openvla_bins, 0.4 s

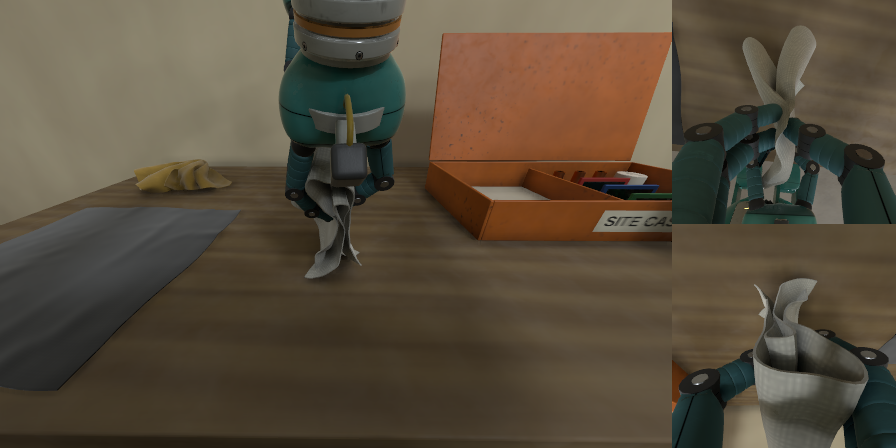R 1 -23 258, -3 57 82, -100 4 -6, 1, tips 0 -8 141, 12 10 144, -12 11 144. L -11 -149 293, 2 91 42, 100 -5 8, 0, tips 0 7 142, 12 -9 145, -12 -9 145. Base. Head 0 28. Camera 215, 0 -88 -47

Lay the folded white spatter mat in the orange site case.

128 125 125 123 128 128 1 128 131 126 128 125 127 128 125 127 128 127 129 128 128 128 0 128 128 128 128 128 128 128 128 128 128 128 128 128 128
